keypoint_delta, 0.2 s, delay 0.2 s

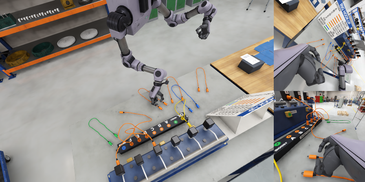R 52 858 522, 33 85 -41, -85 8 -52, 12, tips 16 27 108, 23 66 110, 5 43 74, -11 40 66, -27 38 59. L 401 619 972, -86 18 -48, -46 -70 55, 12, tips 15 -27 108, 23 -66 109, 5 -43 74, -11 -40 66, -27 -37 59. Base. Camera 893, -11 79 60, 99 13 0

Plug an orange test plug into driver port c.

R497507489511499511506500502t499499500i500500500m500500500r500500500l500500500 L500500500502503498498497503t500500500i500500500m500500499r500500500l500500500 B500500500
